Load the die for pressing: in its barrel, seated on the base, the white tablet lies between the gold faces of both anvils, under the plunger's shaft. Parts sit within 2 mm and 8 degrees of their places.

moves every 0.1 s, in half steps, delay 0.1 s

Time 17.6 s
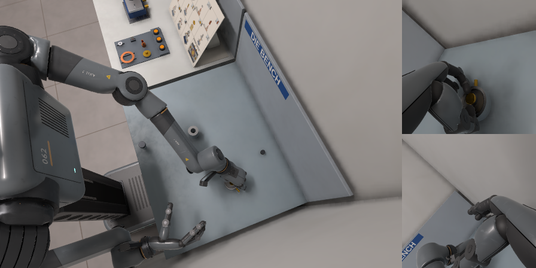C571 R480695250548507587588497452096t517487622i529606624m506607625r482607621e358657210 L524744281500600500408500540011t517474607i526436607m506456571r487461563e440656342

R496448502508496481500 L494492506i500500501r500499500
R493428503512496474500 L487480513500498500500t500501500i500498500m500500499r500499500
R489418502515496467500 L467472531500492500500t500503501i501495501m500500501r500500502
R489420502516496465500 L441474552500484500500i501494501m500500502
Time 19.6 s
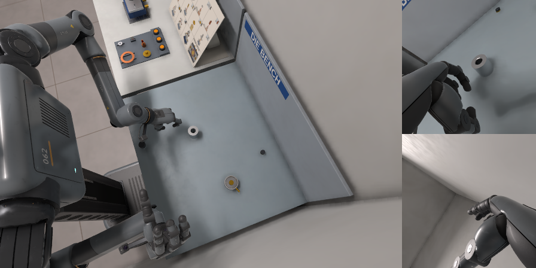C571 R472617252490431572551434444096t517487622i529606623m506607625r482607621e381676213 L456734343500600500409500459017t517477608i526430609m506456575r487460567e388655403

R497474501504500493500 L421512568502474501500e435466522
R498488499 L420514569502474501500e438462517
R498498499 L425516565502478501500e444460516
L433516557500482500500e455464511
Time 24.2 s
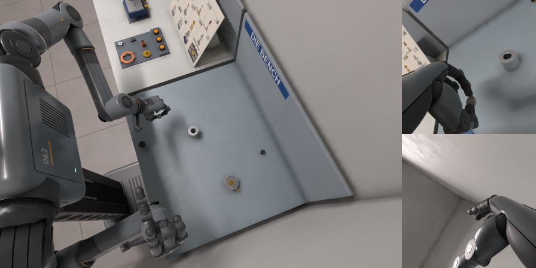C571 R471612253487430570548434443096t517487622i529606623m506607625r482607621e385679215 L451721348500600500419500442006t518471608i525442610m506456570r487459562e380650407

L574440436500512500500e580524474
L572442435500512500500e582520468
L571444437500510500500e582516463
L573444438498510499500e583510459
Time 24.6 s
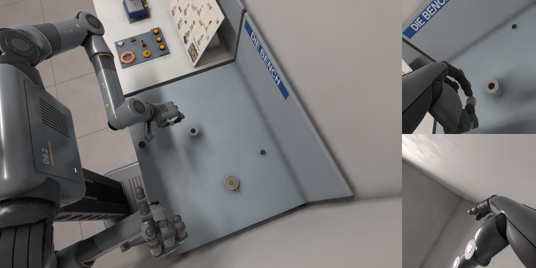C571 R471612253487430570548434443096t517487622i529606623m506607625r482607621e385679215 L467708334500600500414500449006t518471608i525442610m506456570r487459562e397655401

L574442436498512499500e582502456
L572442435500512500500e582496453
L571444437501510498500e579490450
L573446438499510497500
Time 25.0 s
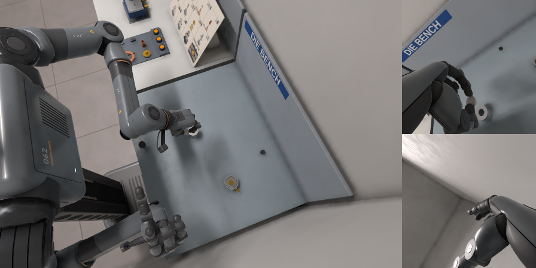C571 R471612253487430570548434443096t517487622i529606623m506607625r482607621e385679215 L482696320499600500410500456006t518471608i525442610m506456570r487459562e416656391

L575448435498512499500
L576454433498512499500
L579462432498510499500e565472435
L584474428498510499500e561470430
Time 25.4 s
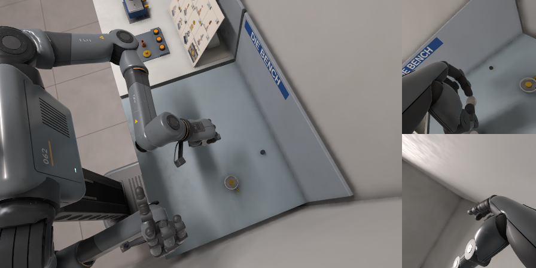C571 R471612253487430570548434443096t517487622i529606623m506607625r482607621e385679215 L498686306500600500407500464006t518471608i525442610m506456570r487459562e431652379

L584484428498508499500e554470426
L577494431500508500500
L569498440499506497500
L549500458499504497500
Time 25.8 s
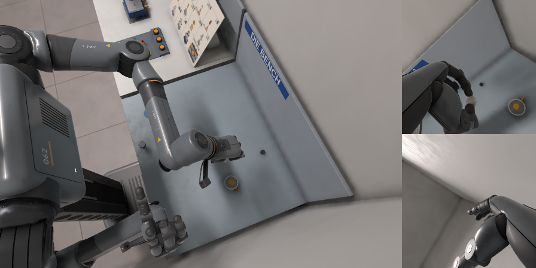C571 R471612253487430570548434443096t517487622i529606623m506607625r482607621e385679215 L516683290499600501405499470006t518471608i525442610m506456570r487459562e443646363

L531500475
L517500489498502499500
L508500496
hold
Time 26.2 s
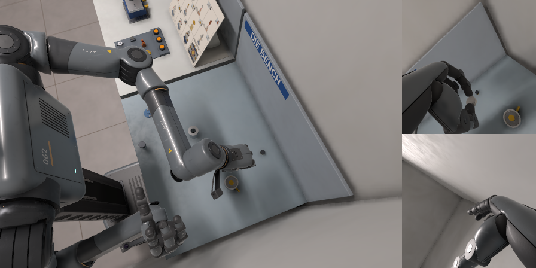C571 R471612252487430570548434443096t517487622i529606623m506607625r482607621e385679215 L522683285499600500404499471006t518471608i525442610m506456570r487459562e447643354

hold
hold
R500502500 L499502502
R500510500e503512499 L499510502e501506503
R500520500e503524499 L500520500e502518501
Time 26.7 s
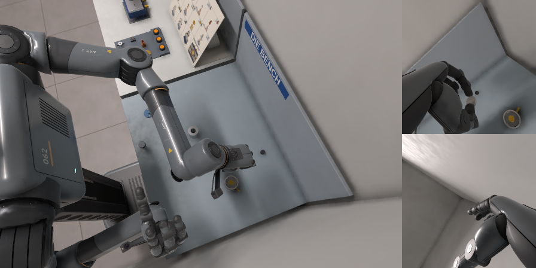C571 R471613253487430570548434443096t517487622i529606623m506607625r482607621e385679215 L522683285500600500404500471006t518471608i525442610m506456570r487459562e446643354

R500528500e502534501 L500530500e502530501
R500538500e502540501 L500538500e500538500
R500548500e502544501 L500548500e498546499
R500554500e500544500 L500554500e498550499
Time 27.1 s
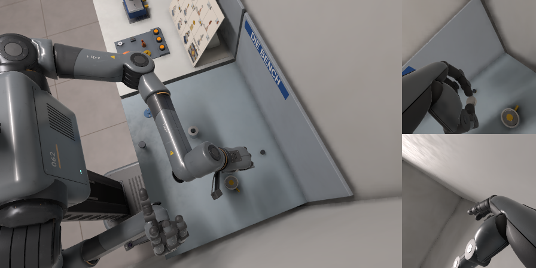C571 R471620253487430570548434443096t517487622i529606623m506607625r482607621e386685215 L522691285500600500404500471006t518471608i525442610m506456570r487459562e447649354

R500552500e500544500 L500552500e498548499
R500548500e501544498 L500548500e500546500
R499544502e503544499 L500544500e500544500
R499542502e502544501 L500542500e500544500
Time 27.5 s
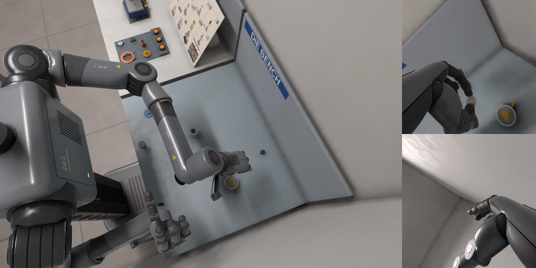C571 R471631252487430570548434443096t517487622i529606623m506607625r482607621e385695214 L522702285500600500404499471006t518471608i525442610m506456570r487459562e446659354

R498542499e502544501 L499542502e499544502
R498544499e502544501 L499544502e499544502
R500544500e503544499 L500544500e500544500
R500542500e503544499 L500542500e500542500
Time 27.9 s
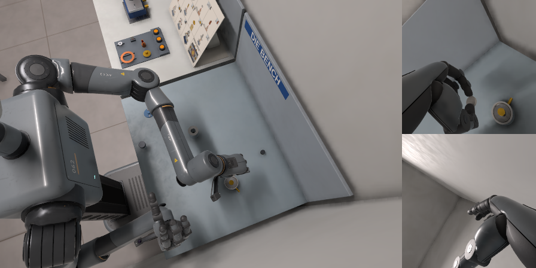C571 R471641252487430570548434443096t517487622i529606623m506607625r482607621e385705215 L522712285500600500404500471006t518471608i525442610m506456570r487459562e446669354

R500542500e503544499 L500542500e500542500
R500542500e502544501 L500542500e500542500
R499544502e502544501 L500544500e500544500
R500544500e502544501 L500544500e500546500
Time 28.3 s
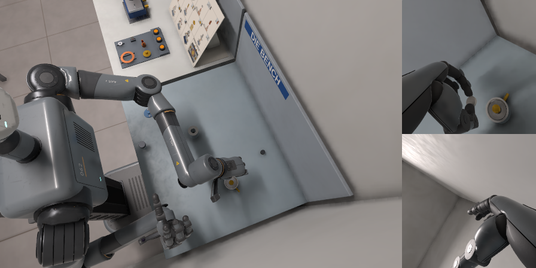C571 R471650252487430570548434443096t517487622i529606623m506607625r482607621e385714214 L522721285500600500404500471006t518471608i525442610m506456570r487459562e447679354

R500544500e503544499 L500544500e500544500
R500544500e503544499 L500542500e500544500
R500542500e502544501 L500542500e500544500
R498540499e502544501 L500540500e500544500
